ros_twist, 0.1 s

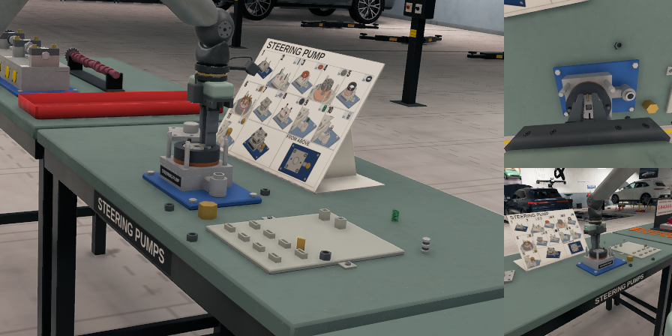R 583 33 93, 0 0 -100, -2 -100 0, 14. Base. Camera -196 -1389 460, 51 82 -25, 86 -51 7

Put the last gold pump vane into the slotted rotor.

twist: {linear: {x: -0.006, y: -0.113, z: 0.081}, angular: {x: -0.03, y: 0.03, z: -0.22}}
gripper: {position: 0.014}
cmd_vel: {linear: {x: 0.000, y: 0.000}, angular: {z: 0.00}}
